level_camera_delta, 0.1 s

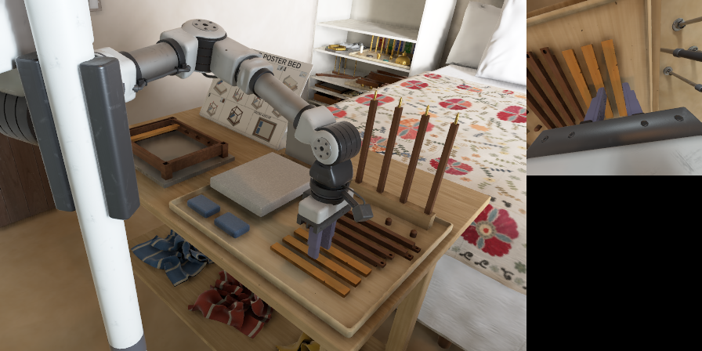R 136 492 601, 0 100 1, -68 1 -73, 30. Base. Camera 571, 2 49 87, 100 -5 0

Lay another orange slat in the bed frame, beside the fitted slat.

R500512501500500500500
